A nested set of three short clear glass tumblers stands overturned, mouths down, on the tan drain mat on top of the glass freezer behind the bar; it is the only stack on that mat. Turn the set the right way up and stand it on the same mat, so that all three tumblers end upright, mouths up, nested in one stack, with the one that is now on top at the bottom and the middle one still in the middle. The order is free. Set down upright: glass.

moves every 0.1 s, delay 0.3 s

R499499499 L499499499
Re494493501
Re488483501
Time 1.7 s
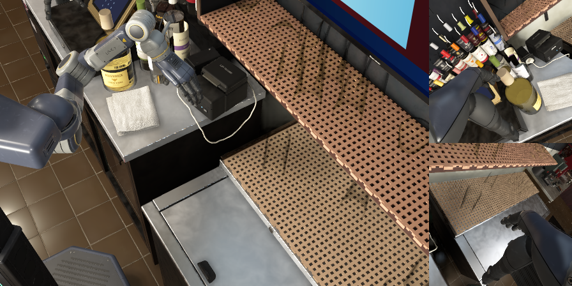C551 R475750504498600507587506450096t515488623i521606624m504606625r487607622l472604602e393746520 L377733579512599497414509450096t515512623i521394624m504394625r487393622l472396602e295736546

Re483478501
Re481474500 L499500498
R502504498499499499500e486481499
R511512498497497497500e496498499
R517519498493493494500
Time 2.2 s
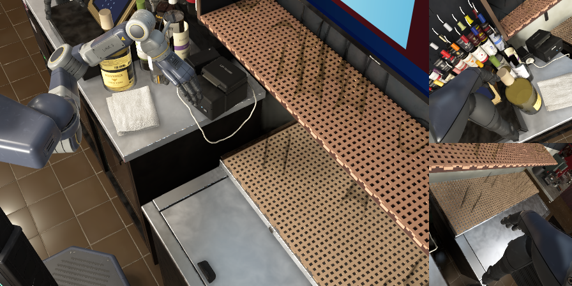C551 R475750504498600508587506450096t515488623i521606624m504606625r487607622l472604602e386737521 L376733579512599496414508450096t515512623i521394624m504394625r487393622l472396602e295736546

R519522499488489491500
R517521500484486489500
R515519499483484487500
R513518499483484486500
R512518499483484487500e488541484
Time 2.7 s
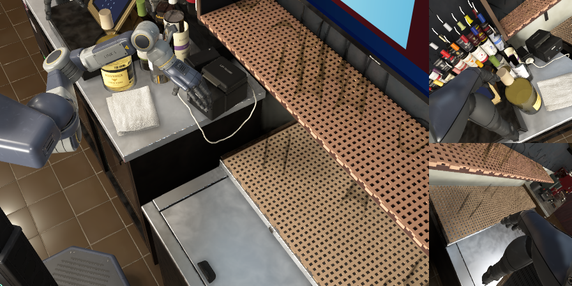C551 R484761504513598488594484469096t515488623i521606624m504606625r487607622l472604602e383746519 L377733579512599496414508450096t515512623i521394624m504394625r487393622l472396602e295736546

R513519498483483487500e489539481
R514519499483483487500
R514519499483484487500
R514521498483484487500
R513520497483483487500
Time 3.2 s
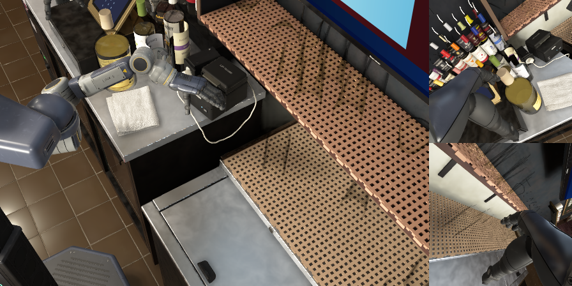C551 R493771503544583466590457509096t515488623i521606624m504606625r487607622l472604602e378769509 L376733579512599496414508450096t515512623i521394624m504394625r487393622l472396602e295736546

R513520497483483487500
R514520497483484487500
R514521497483484487500
R514521497483483487500e512531450
R514520496483483487500e515527448
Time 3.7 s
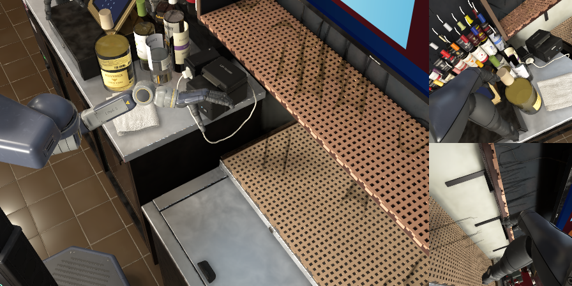C551 R501780502570559460571447547096t515488623i521606624m504606625r487607622l472604602e378792488 L376733579512599496414508450096t515512623i521394624m504394625r487393622l472396602e295736546

R514520495483484487500e518522447
R515521495483484487500e518515453
R515521496483484488500e516508464
R515520495483484487500e515505475
R515519495483484487500e513503487
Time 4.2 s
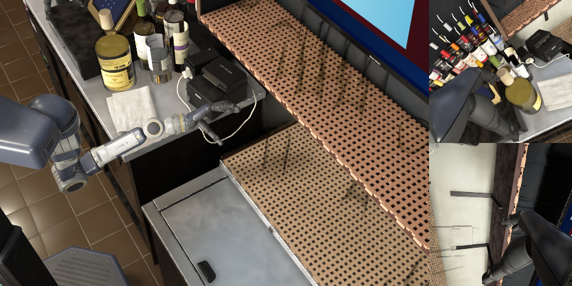C551 R512791501594523474534457584096t515488623i521606624m504606625r487607622l472604602e386805459 L377733579512599496414508450096t515512623i521394624m504394625r487393622l472396602e295736546

R514518495484485488500e511501503
R513519496484485489500e511498522
R514519496485484489500e518495535
R517521496485485489500
R520522495488488491500
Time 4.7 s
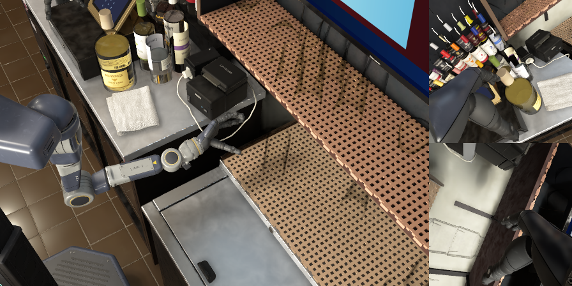C551 R520801500600496500500483599096t515488623i521606624m504606625r487607622l472604602e393807457 L377733579512599497414508450096t515512623i521394624m504394625r487393622l472396602e295736546

R519520495492492494500
R512511496
hold
R498498498500500500500
hold
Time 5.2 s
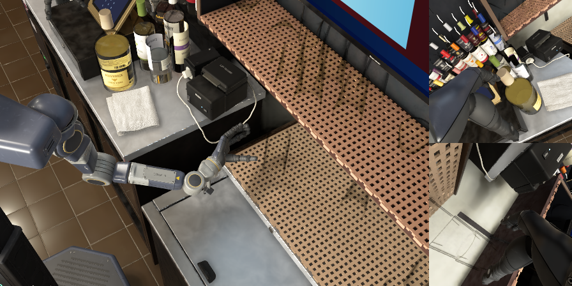C551 R529811499598486517483500599096t515488623i521606624m504606625r487607622l472604602e408803470 L377733579512599497414508450096t515512623i521394624m504394625r487393622l472396602e295736546

R501499500
R517499503
R533499505
R541499505
R541499505
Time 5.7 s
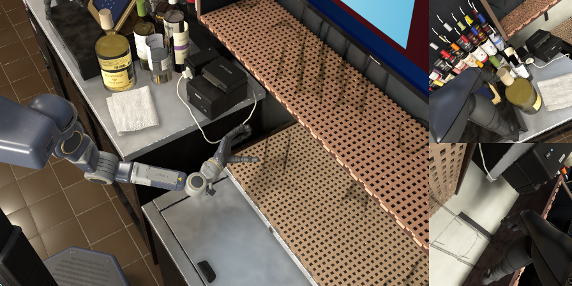C551 R532810499598486517483500599096t515488623i521606624m504606625r487607622l472604602e412801472 L376733579512599497414508450096t515512623i521394624m504394625r487393622l472396602e295736546

R530498503e537481505
R518498502e523487502
R507498501e511494500
hold
hold
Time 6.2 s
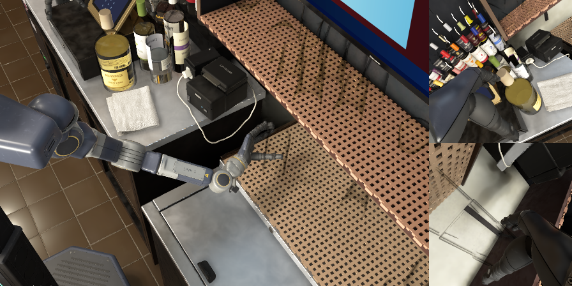C551 R551811502598486517483500599096t515488623i521606624m504606625r487607622l472604602e432792475 L377733579512599497414508450096t515512623i521394624m504394625r487393622l472396602e295736546

hold
hold
hold
R498498499
R497498498
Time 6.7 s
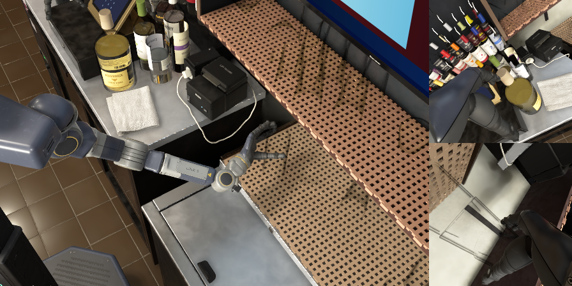C551 R551810502598486517483500599096t515488623i521606624m504606625r487607622l472604602e433792475 L377733579512599496414508450096t515512623i521394624m504394625r487393622l472396602e295736546

hold
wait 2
Rt500505501i500495501m500495500r500495500l500497502
hold
Rt500505501i500494501m500495500r500495500l500497502
Rt500506500i500494500m500495500r500495500l500496502
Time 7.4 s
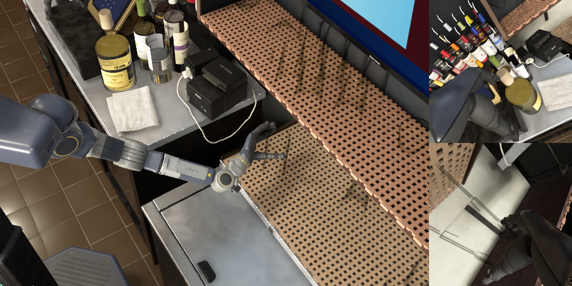C551 R550810502598486517483500599096t515489623i521604625m504605625r488605622l472604603e432792475 L377733579512599497414508450096t515512623i521394624m504394625r487393622l472396602e295736546

Rt500506500m500495500r500495500
Rt500505500i500496500m500495500r500495500l500497501
Rt500505500i500495500m500495500r500495500
Rt500506500i500495500m500495500r500495500
Rt500501500i500501500m500495500r500495500l501494503
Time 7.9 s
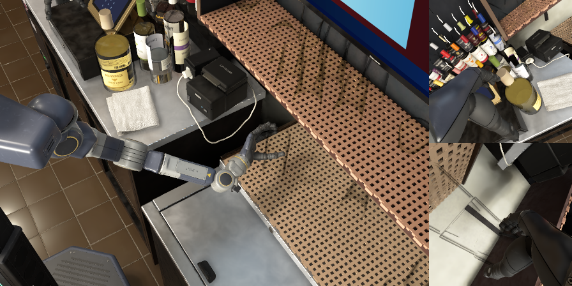C551 R550810502598486517483500599082t515499624i521595625m504597625r488597622l472598606e432792475 L377733579512599497414508450096t515512623i521394624m504394625r487393622l472396602e295736546

Ri500501500m500495500r500495500l501486504
Rt500507501i500497500m500499500r500499500l500492503
Rt500520501i500490501m500498500r500498500l500498501
Rt501531499i500485501m500495500r500497500
Rt501533497i500484500m500492499l500499500
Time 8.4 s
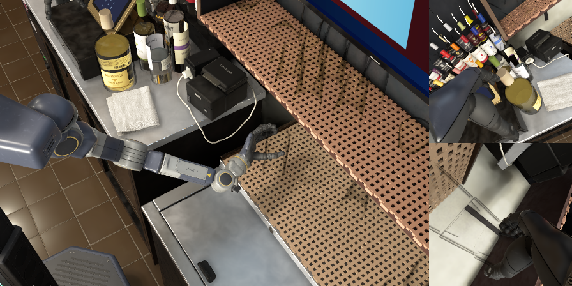C551 R550810502598486517483500599077t515500624i521592625m504592625r488592621l472588609e432792475 L377733579512599496414508450096t515512623i521394624m504394625r487393622l472396602e295736546

R499496499r500495500l500499500
R499492499i499483500
R499486500m500492500
R498479500r500495501
R499475495502500501500
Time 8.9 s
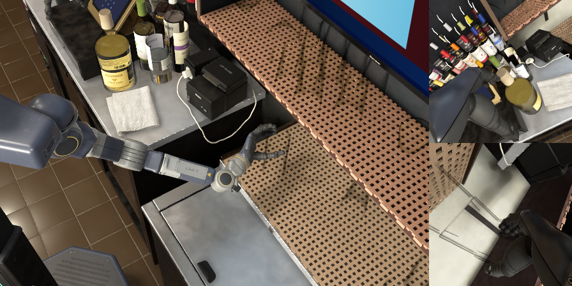C551 R551809502598487517483500599074t517503625i521592625m504592625r487592621l472588609e432792475 L377733579512599496414508450096t515512623i521394624m504394625r487393622l472396602e295736546

R501475486505502504500
R503483481510505509500t498530497
R503494482516507515500e497499507
R502501484520509519500e495498510
R502502487522510519500
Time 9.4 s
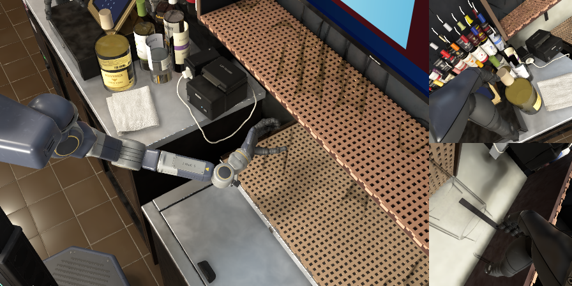C551 R552799497599493512487491599074t517503625i521592625m504592625r487592622l472588609e430793476 L377733579512599497414508450096t515512623i521394624m504394625r487393622l472396602e295736546

R502502487524510518500
R502502486525509517500t497531497i500484500r501496500
R502502486525509516500
R502502486525510516500e499494511
R502502486525510515500
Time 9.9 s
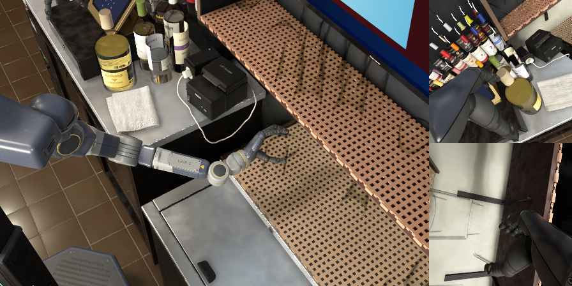C551 R554803489597526499514450586074t517502625i521591625m504591625r487592622l472588609e427792480 L377733579512599496414508450096t515512623i521394624m504394625r487393622l472396602e295736546

R502503487526510513500
R502505486527510512500
R502506487527509512500t496531497
R502507487527509511500e505491510
R502507487528510509500e506489510
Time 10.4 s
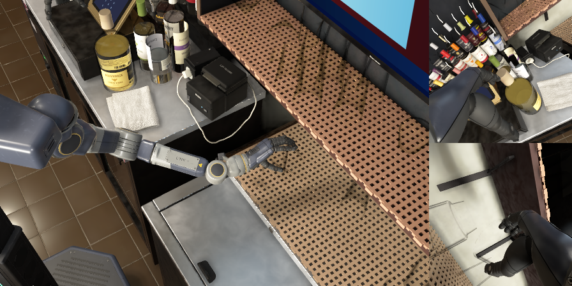C551 R555807481585553503547423543074t516502625i521591625m504591625r488592622l472588609e427789485 L377733579512599496414508450096t515512623i521394624m504394625r487393622l472396602e295736546

R501508488528510508500e506490508
R501509487528510508500e506491506
R501509488529510506500e507492505
R501508487529510505500t500531497e508491505
R501510487529509504500e509491504
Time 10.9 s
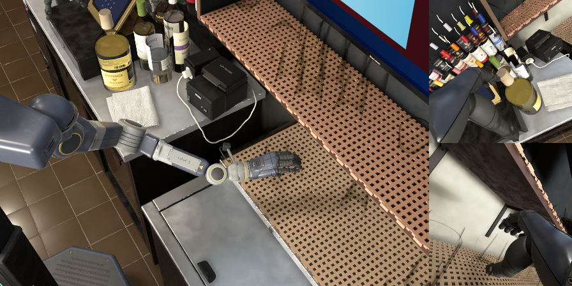C551 R557813476577561518563422495074t514502624i521591625m504592625r488592622l472589609e431785489 L377733579512599496414508450096t515512623i521394624m504394625r487393622l472396602e295736546

R500510487529509503500e510491502
R500510488529510502500
R500510488529510501500
R500511488529509500500t502531497
R500511488529509499500
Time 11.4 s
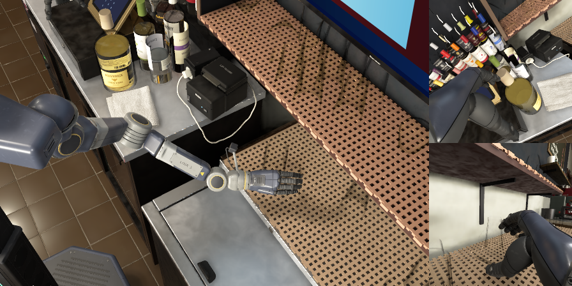C551 R558819470578551536561444444074t513502624i521591625m504591625r488592622l472589609e436780490 L377733579512599497414508450096t515512623i521394624m504394625r487393622l472396602e295736546

R500512488529510498500e515492495
R500513489529510497500e516492493
R501515490525508496500e515497486
R500520490518506497500
R499517492511504498500
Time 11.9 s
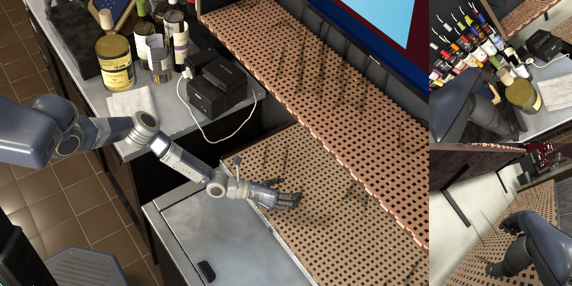C551 R559825464587525543547485413074t514502624i521591625m504592625r488592622l472589609e442777487 L377733579512599497414508450096t515512623i521394624m504394625r487393622l472396602e295736546

R499507496505502499500
hold
Rt503531497r500496500
R498498500
hold
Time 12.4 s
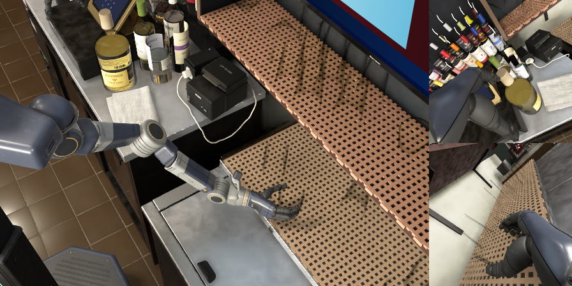C551 R560832461590514540541500409074t514502624i521591625m504592625r488592622l472589609e446778480 L377733579512599497414508450096t515512623i521394624m504394625r487393622l472396602e295736546

hold
R499501499499499501500
R499504499498499502500
R498505499
R498504500500500501500
R499503499
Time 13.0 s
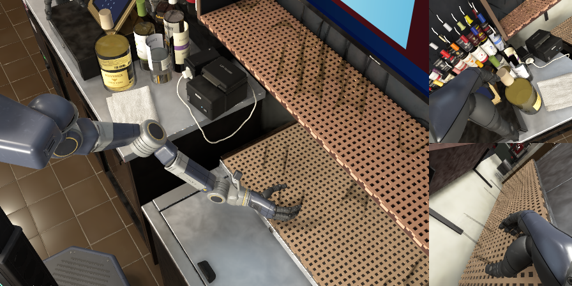C551 R560833461590516541542499409074t515502624i521591625m504592625r487592622l472589609e446779480 L377733579512599496414508450096t515512623i521394624m504394625r487393622l472396602e295736546

R499501499
hold
hold
hold
hold
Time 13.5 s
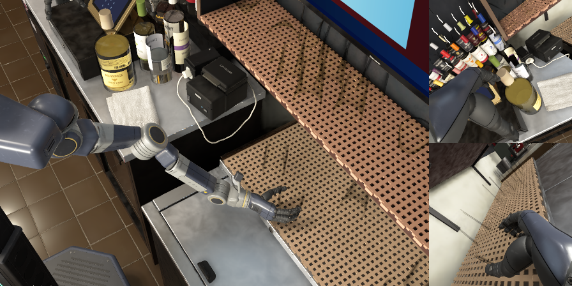C551 R560836461590517541542500409074t515502624i521591625m504592625r487592622l472589609e447779478 L377733579512599497414508450096t515512623i521394624m504394625r487393622l472396602e295736546

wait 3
Rt501516500i500492501m500496500r500498500l500499500
Rt501500500i500499500m500499500r500500501l500499500
Rt500499500i500501500m500502500r500502500l500502500
Rt500498500i500503500m500503500r500503500l500504499
Rt500498500i500504500m500504500r500504500l500504499
Rt501493500i500507500m500508500r500508500l500509496
Rt501488499i500511499m500512500r500511500l500511495
hold
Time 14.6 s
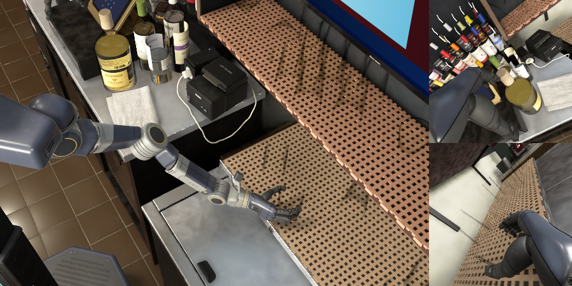C551 R560835462590517541542500409081t514499624i521595625m504595625r487596622l472592608e447779478 L377733579512599497414508450096t515512623i521394624m504394625r487393622l472396602e295736546

R498499499t500496499l500507496
hold
hold
hold
hold
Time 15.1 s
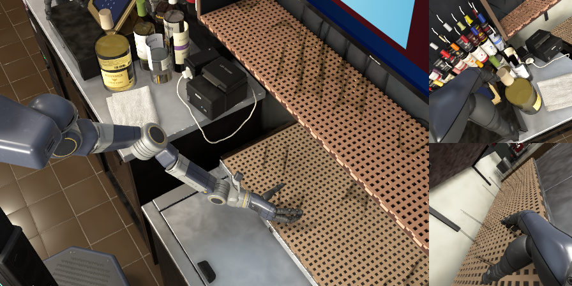C551 R560835461590517541542500409096t515488623i521606624m504606625r487606622l472603603e447779478 L377733579512599496414508450096t515512623i521394624m504394625r487393622l472396602e295736546

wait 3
R498499499
hold
R495499498
R490498495
R480498492
R467498488e473509522
R461492495501499498500e464509526
R462482511502498496500e460506528
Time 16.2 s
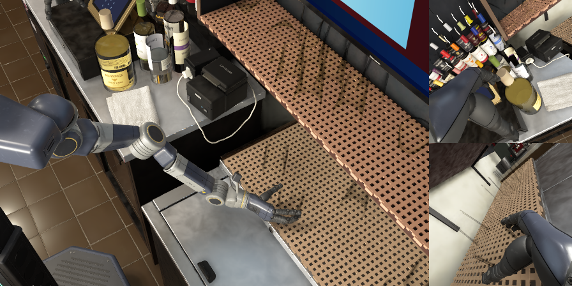C551 R557835460590517541542500409096t515488623i521606624m504606625r487606622l473602603e443781482 L377733579512599497414508450096t515512623i521394624m504394625r487393622l472396602e295736546

R465477525503497494500e460500528
R469477533503497493500e465495526
R476481540503497494500e474490523
R483488546504497494500e484487518
R488494545503497494500e492488513
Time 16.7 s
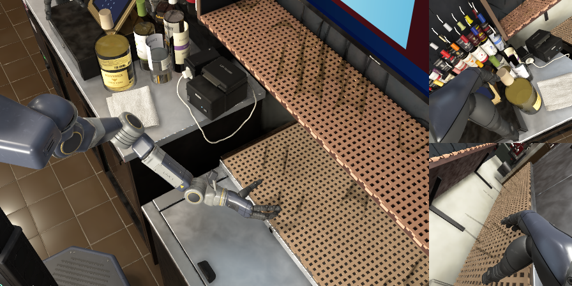C551 R538828465589510544545500411096t515488623i521606624m504606625r487606622l473602603e422783497 L377733579512599497414508450096t515512623i521394624m504394625r487393622l472396602e295736546

R491497540502498496500e497489511
R494498528502498498500e498492508
R496499513
R498499502
hold
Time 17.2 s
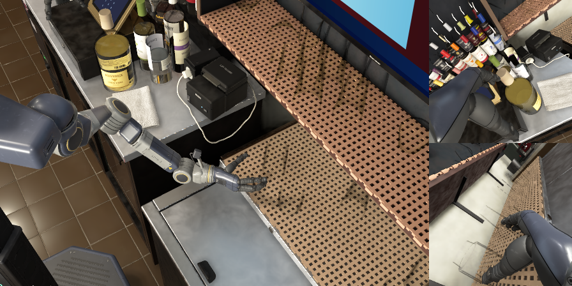C551 R530823489587500549549500413096t515488623i521606624m504606625r487606622l473602603e417777504 L377733579512599497414508450096t515512623i521394624m504394625r487393622l472396602e295736546

hold
hold
hold
R500499499
hold
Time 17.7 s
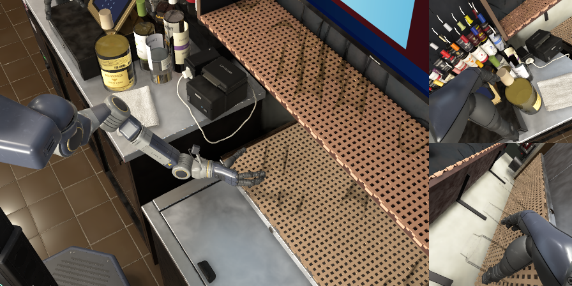C551 R530823490587500549549500413096t515488623i521606624m504606625r487606622l473602603e416777504 L377733579512599497414508450096t515512623i521394624m504394625r487393622l472396602e295736546

hold
R499500499
hold
R502499500
R514499508
R528499516
R536500519
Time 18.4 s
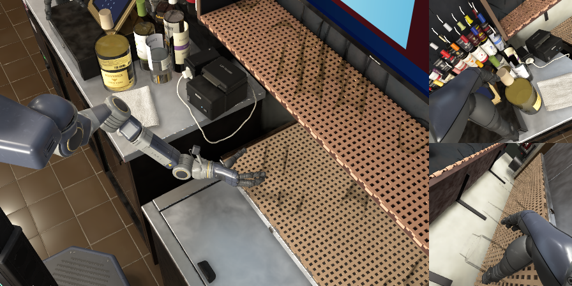C551 R531823490587500549549500413096t515488623i521606624m504606625r487606622l473602603e417777504 L377733579512599496414508450096t515512623i521394624m504394625r487393622l472396602e295736546

R537500519499501501500
R528498514
R516497508500500500500
R505498503
hold
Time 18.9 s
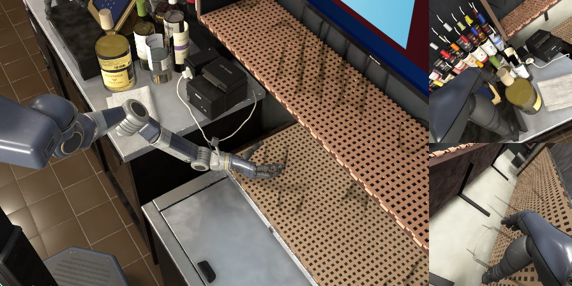C551 R548824500587500549549500413096t515488623i521606624m504606625r487606622l473602603e435774497 L377733579512599497414508450096t515512623i521394624m504394625r487393622l472396602e295736546

R498499500
hold
hold
Rt500509501i500496501m500496500r500496500l500496502
Rt500510501m500495500r500495500l500495503
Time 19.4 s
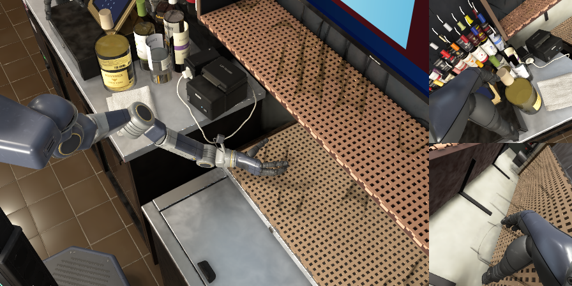C551 R550823501587500549549500413096t515488623i521606624m504606625r487606622l473602603e437775495 L377733579512599496414508450096t515512623i521394624m504394625r487393622l472396602e295736546

Rt500509501i500494501m500495500l500495502
Rt500507500i500494500m500495500r500496500l499495502
Rt500506500m500495500r500496500l499498501
Rt500506500i501496500m500495500r500496500l500495502
Rt500501500i501495500m500495500r500496500l500489502
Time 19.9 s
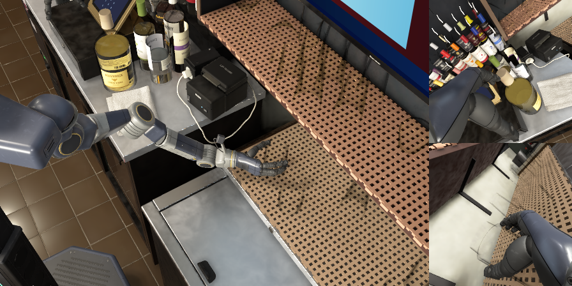C551 R550824501587500549549500413085t515499624i520598626m504600625r487601622l473595607e437775495 L377733579512599497414508450096t515512623i521394624m504394625r487393622l472396602e295736546

Ri500495500m500495500r500496500l500491502
Ri500495500m500495500r500496500l500498501
Ri500495500m500495500r500496500
Ri500495500m500495500r500496500
Ri499500500m500495500r500496500
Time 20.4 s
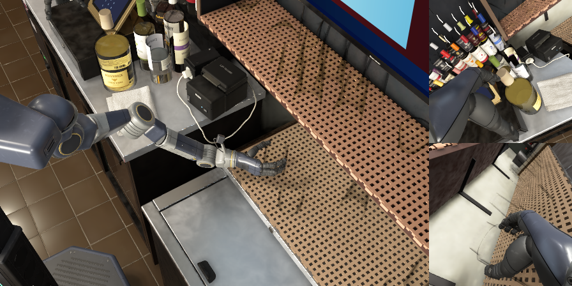C551 R550824501587500549549500413076t515500624i521590625m504592625r487594622l472589609e437775495 L377733579512599497414508450096t515512623i521394624m504394625r487393622l472396602e295736546

Rt500509501i500497500m500499500r500493500l500501500
Rt500521500i500492500m500497499
Rt501532499i500486500m500494500r500497500l501500500
Rt501534497i500485499m500493499
R499498498i500484499m500491499r500496500
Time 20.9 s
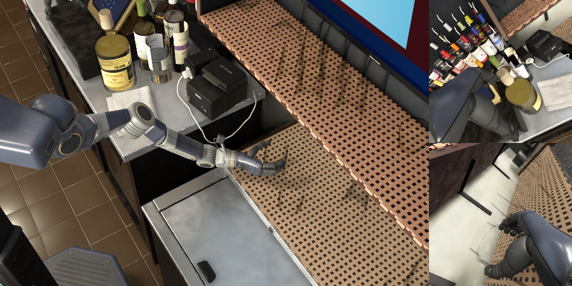C551 R550823501587500549549500413074t515500624i521588625m504589625r487589622l472590609e437775495 L377733579512599497414508450096t515512623i521394624m504394625r487393622l472396602e295736546

R499494498i499483499e502495502
R498489499l499499500
R498482500
R498477500499500500500
R498471499491500501500r501495500l500498501
R499469499482499502500
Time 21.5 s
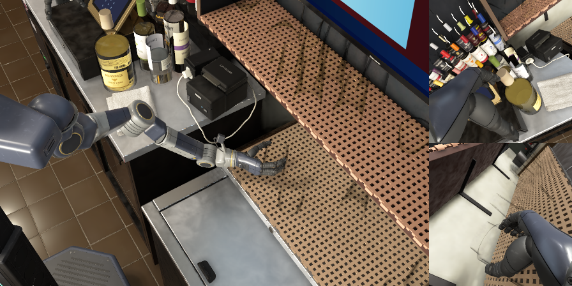C551 R550821501587501549549500413072t515502624i520589625m503590625r487590622l472589609e435772498 L377733579512599497414508450096t515512623i521394624m504394625r487393622l472396602e295736546

R500473498475498502500e492485514
R500480495471498502500l501500500e496488509
R500487492469499503500
R501490491469499503500
R501493489469498503500
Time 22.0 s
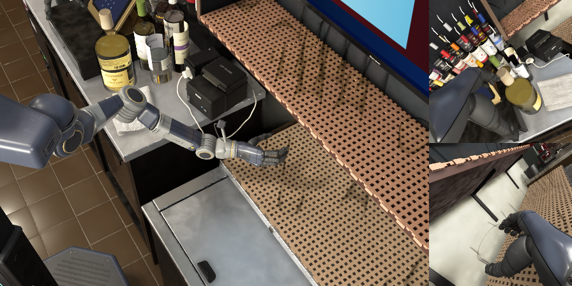C551 R550808500586518548551476418072t515502624i520589625m503590625r487590622l472588610e430765506 L377733579512599496414508450096t515512623i521394624m504394625r487393622l472396602e295736546

R502495487469498502500e501501499
R502497486469499502500e504499499
R502497486470499502500e504502498
R502498487470498502500e502504497
R502499486470498501500i500483500l499500500e502505496
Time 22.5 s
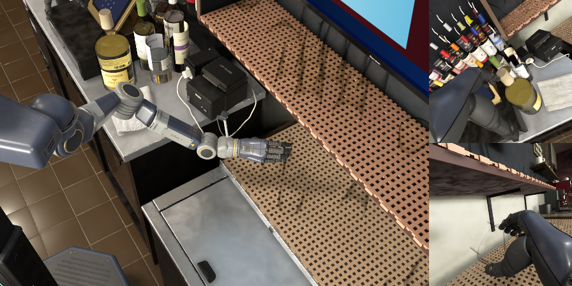C551 R552806494583548530556437446072t515502624i520589625m503590625r487590622l473589609e429765507 L377733579512599496414508450096t515512623i521394624m504394625r487393622l472396602e295736546

R502499486470499501500e503505496
R502499486470499501500e502504496
R502499487470498501500e503505496
R502500486469498501500e503505495
R502500486469499501500
